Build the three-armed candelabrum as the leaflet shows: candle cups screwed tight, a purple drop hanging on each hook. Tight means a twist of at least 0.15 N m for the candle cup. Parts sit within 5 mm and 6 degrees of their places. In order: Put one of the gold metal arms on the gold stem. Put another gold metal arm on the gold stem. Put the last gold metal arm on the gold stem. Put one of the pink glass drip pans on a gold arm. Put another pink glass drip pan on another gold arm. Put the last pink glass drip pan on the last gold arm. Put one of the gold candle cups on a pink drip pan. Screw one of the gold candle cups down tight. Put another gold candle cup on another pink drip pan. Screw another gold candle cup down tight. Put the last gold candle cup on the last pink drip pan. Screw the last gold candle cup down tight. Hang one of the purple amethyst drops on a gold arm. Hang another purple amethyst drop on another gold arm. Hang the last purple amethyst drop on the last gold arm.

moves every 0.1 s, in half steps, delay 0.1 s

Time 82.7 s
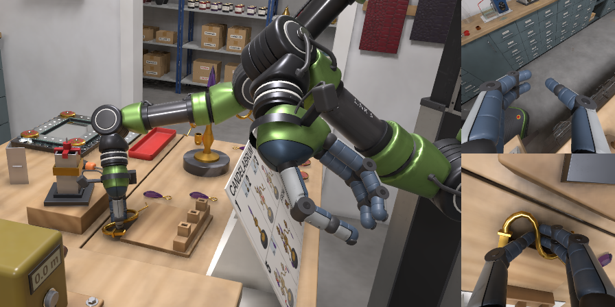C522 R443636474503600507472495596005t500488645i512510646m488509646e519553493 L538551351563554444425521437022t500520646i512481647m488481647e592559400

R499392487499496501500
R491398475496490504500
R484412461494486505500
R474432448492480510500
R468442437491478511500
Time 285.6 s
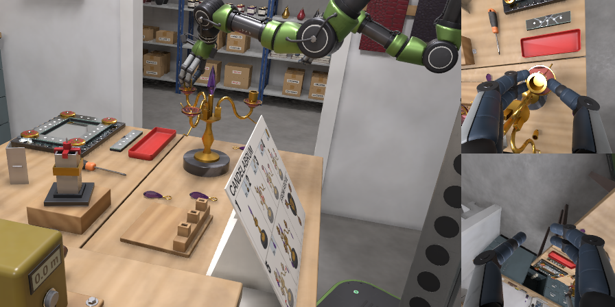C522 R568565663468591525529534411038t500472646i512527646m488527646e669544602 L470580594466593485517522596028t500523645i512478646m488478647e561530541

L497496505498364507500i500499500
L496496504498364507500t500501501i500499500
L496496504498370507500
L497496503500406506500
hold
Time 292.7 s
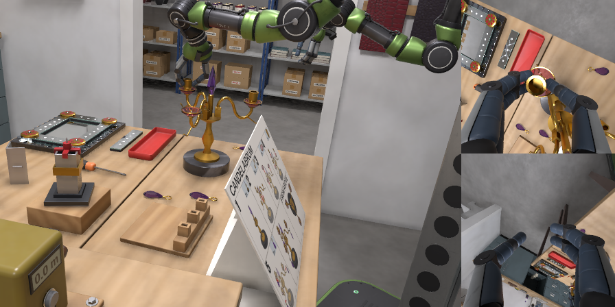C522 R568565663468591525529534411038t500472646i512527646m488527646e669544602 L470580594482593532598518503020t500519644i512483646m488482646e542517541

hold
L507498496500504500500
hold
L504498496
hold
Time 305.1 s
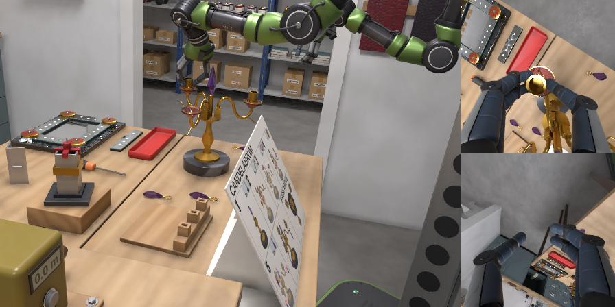C522 R568565663468591525529534411038t500472646i512527646m488527646e669544602 L471580594474593526594518528018t500519644i512483646m488483646e547522540

L502498496501552499500
L502498496501552499500
L503496497501538499500t500477490i500520492m500518493
L503496497
L503496497500508500500
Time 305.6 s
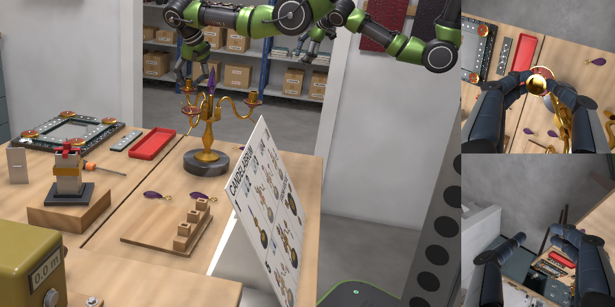C522 R568565663468591525529534411038t500472646i512527646m488527646e669544602 L470580594484593533598517498018t500518644i512483646m488483646e541516542

hold
hold
hold
L504498499500498500500t500488496i500510497m500509497
L504498499500496500500t500501500i500501500m500501500
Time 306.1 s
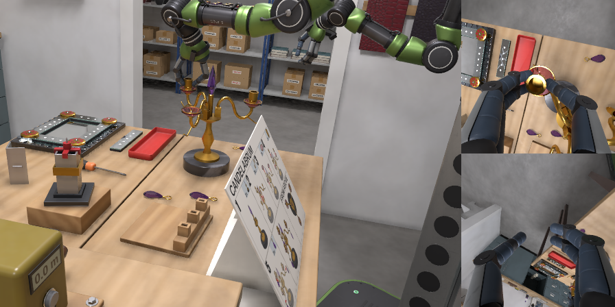C522 R568565663468591525529534411038t500472646i512527646m488527646e669544602 L470580594485593534598517496018t500519644i512483646m488483646e541515542

L504498499499492501500t500501500i500499500m500499500
L504496499499482501500t500503500i500498500m500498500
L506498500499446501500t500503500i500497500m500497500
L505498503499408501500
L508498506500378503500t500500499i500499499
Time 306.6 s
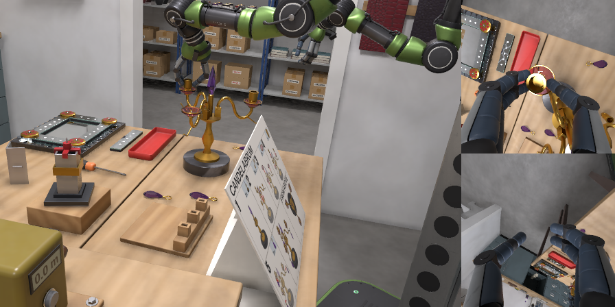C522 R568565663468591525529534411038t500472646i512527646m488527646e669544602 L470581594476593527596518521026t500523644i512479647m488480646e546521540

L507496507500368503500t500499500i500498500m500498500
L507496507500364503500t500500501i500498500m500498500
L504498507498362504500t500502501i500498500m500498500
L504498507498362504500
L501498507498364504500t500501500
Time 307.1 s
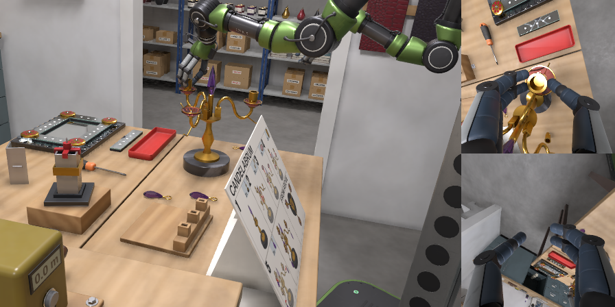C522 R568565663468591525529534411038t500472646i512527646m488527646e669544602 L470580594463593493536521591029t500524645i512477646m488477646e560530540

L500498506500364506500
L497498505500364506500t500501500m500499500
L496498504500364506500
L496496504498370504500
L497496503498408504500i500499500
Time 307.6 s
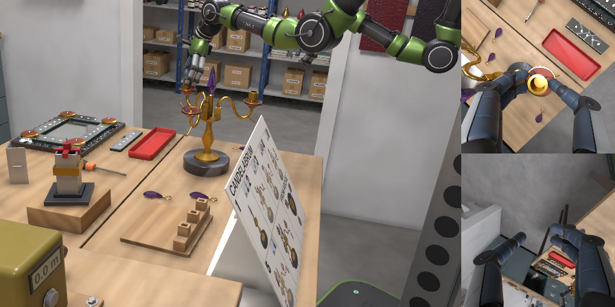C522 R568565663468591525529534411038t500472646i512527646m488527646e669544602 L470580594485592464444522580031t500525645i512477646m488476646e558525549

L500496503498450504500
hold
hold
L503496497
hold
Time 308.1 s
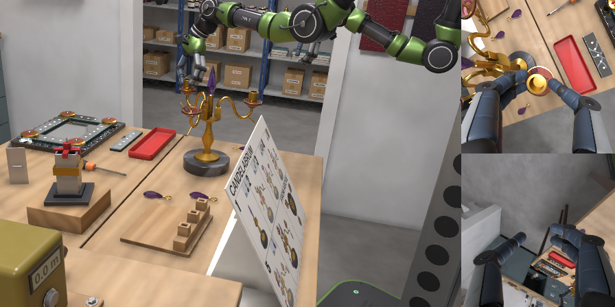C522 R568565663468591525529534411038t500472646i512527646m488527646e669544602 L470580595491591460428522565032t500525645i512476646m488476646e556523552

Lt500496500i500505500m500505500
L501498499500502500500
L501498499500504500500
L503498497500508500500t500496500i500505500m500505500
L506498497500524500500t500501500i500505500m500505500
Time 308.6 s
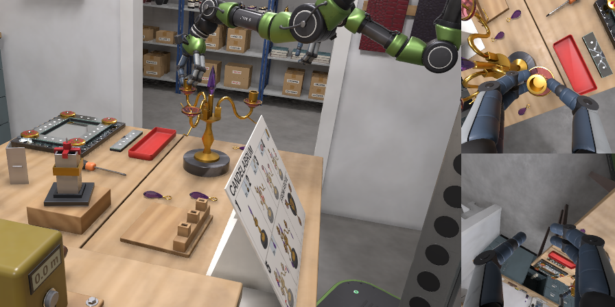C522 R568565663468591525529534411038t500472646i512527646m488527646e669544602 L469580595491591460429522567024t500522645i512481647m488481647e556523552

L506498497501550499500t500495499i500504499m500504499
L507500496501574499500t500482493i500512495m500512495
L506500497501586499500t500471486i500520491m500519491
L506500497501574499500t500469484i500522490m500522490
L504498499501546499500i500522490m500523490
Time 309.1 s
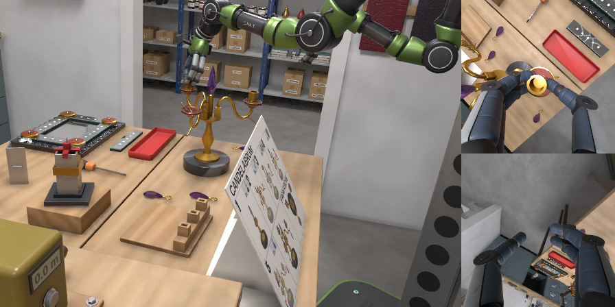C522 R568565663468591525529534411038t500472646i512527646m488527646e669544602 L470580595474592470470522593018t500519644i512484646m488483646e561528546

hold
hold
L503498497500502500500
hold
hold
L504498496500524500500
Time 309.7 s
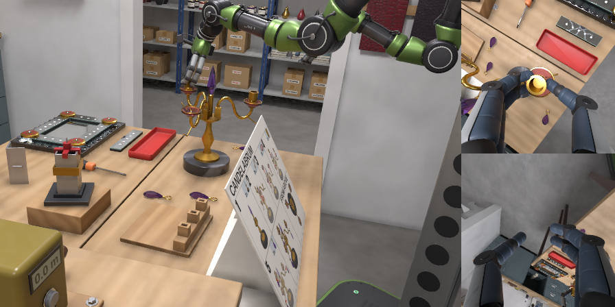C522 R568565663468591525529534411038t500472646i512527646m488527646e669544602 L470580595473592472475521594018t500519644i512484646m488483646e561529544

L504498496500546500500
L504498496500544500500
L503498497500528500500
hold
hold
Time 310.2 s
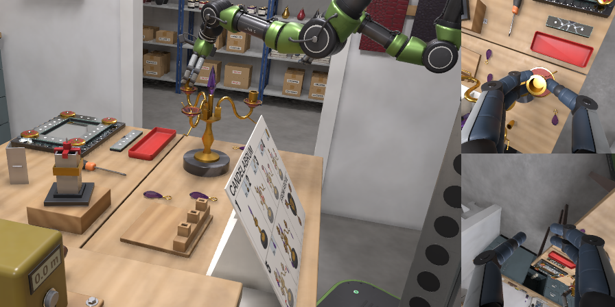C522 R568565663468591525529534411038t500472646i512527646m488527646e669544602 L470580595467592479496521598018t500519644i512484646m488483646e562530542

hold
Lt500478490i500517493m500518493
Lt500492497i500506498m500506498
Lt500501500i500499500m500499500
Lt500502500i500498500m500498500
Lt500502500i500497500m500497500
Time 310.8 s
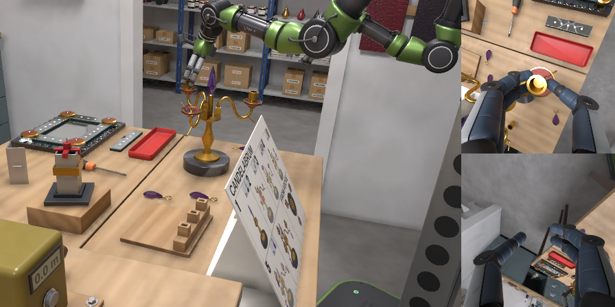C522 R568565663468591525529534411038t500472646i512527646m488527646e669544602 L470580595467592479496521598023t500522644i512482646m488482646e562530542

Lt500503500i500496500m500496500
Lt500505500i500493500m500493500
Lt500506501
Lt500503501
hold
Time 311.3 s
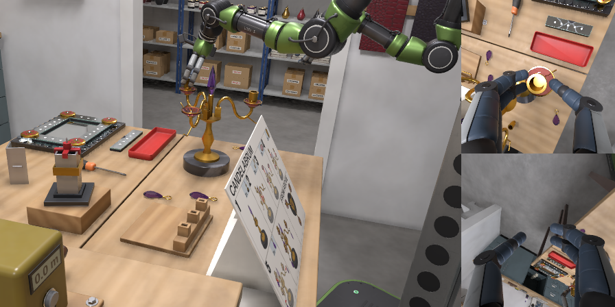C522 R568565663468591525529534411038t500472646i512527646m488527646e669544602 L470580595467592479496521598036t500527645i512475646m488474646e562530542

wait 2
L501498499499500499500t500492500i500507500m500507500
L501498499499502499500t500497499i500501500m500501500
L501498499499506499500t500487496i500509498m500509498
L503498500500514500500t500495500i500504500m500504500
L504498499500532500500t500498501m500503501
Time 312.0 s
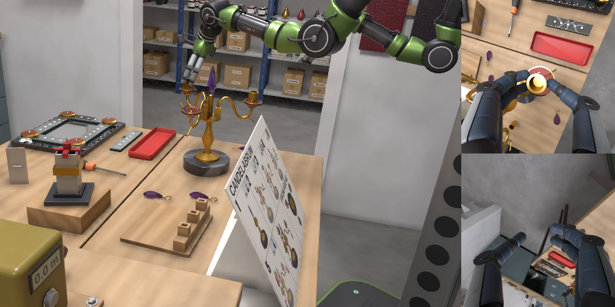C522 R568565663468591525529534411038t500472646i512527646m488527646e669544602 L470580595467592479500522598022t500520644i512480646m488481645e561530542

L504498496500552500500t500502501i500499501m500498501
L504498496501566499500t500489495i500509497m500507497
L503500495501566499500t500477489i500518493m500517493
L503498497501548499500t500471485i500523490m500522491
L503498497
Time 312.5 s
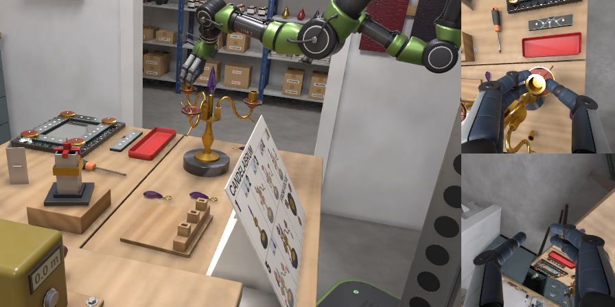C522 R568565663468591525529534411038t500472646i512527646m488527646e669544602 L470580595462592494538521590019t500518643i512482646m488483645e560530540

Li500522491m500521492
Lt500473486
L501496499500502500500
hold
L501498499
hold
Lt500486494i500511496m500511496
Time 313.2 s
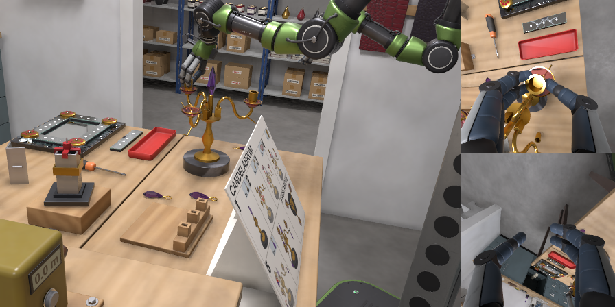C522 R568565663468591525529534411038t500472646i512527646m488527646e669544602 L470580595462593496541521589018t500518643i512482646m488483645e560530540

Lt500500501i500501500m500501500
Lt500501500i500499500m500499500
Lt500502500i500497500m500497500
Lt500503499i500497500m500496500
hold
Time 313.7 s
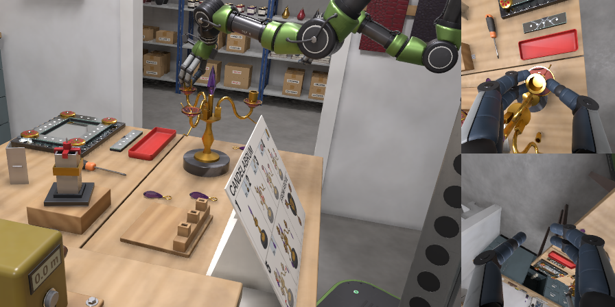C522 R568565663468591525529534411038t500472646i512527646m488527646e669544602 L470580595462593496541521589025t500521644i512479646m488480645e560530539

Li500498500
Lt500501501i500497500m500498501
Lt500503501m500497501
Lm500497501
Lt500503501i500498500m500497500
Lm500498500
Lt500502501
hold
Lt500497500i500504500m500503500
L501498499t500489500i500511500m500510500
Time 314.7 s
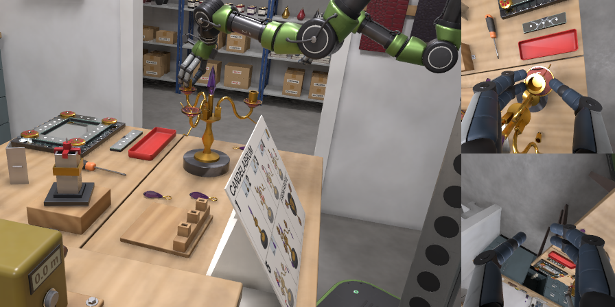C522 R568565663468591525529534411038t500472646i512527646m488527646e669544602 L470580595462593496541521589033t500525645i512476646m488476646e560530540

Lt500492498i500505499m500505499
Lt500498500i500501500m500501500
Lt500498500i500502500m500501500
Lt500486495i500512497m500511497
L503498497500502500500t500474488i500521492m500520493
L503498497500508500500t500470483i500525489m500524490
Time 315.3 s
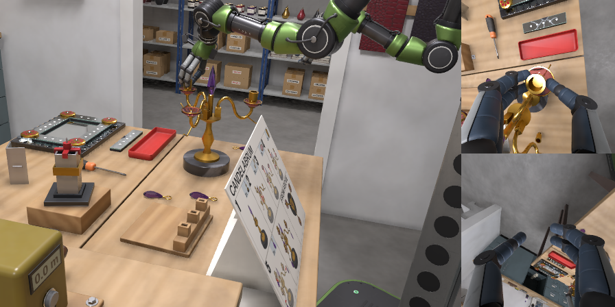C522 R568565663468591525529534411038t500472646i512527646m488527646e669544602 L470580595462593496541521589020t500519645i512481646m488481646e560530540

L503498497500516500500t500471484
L503498497500526500500t500472485
L502496496501534499500
L502496496501540499500
L500496494501540499500
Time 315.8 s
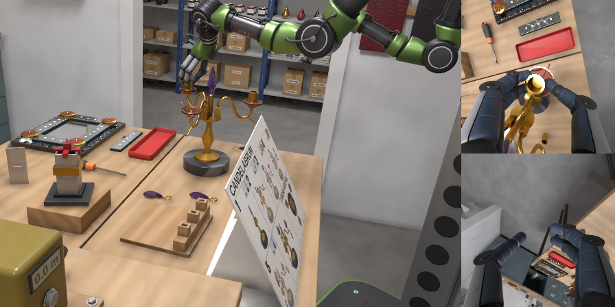C522 R568565663468591525529534411038t500472646i512527646m488527646e669544602 L470581595463593502554520581018t500517644i512481646m488482646e558529539

L502498496500530500500
hold
hold
hold
hold
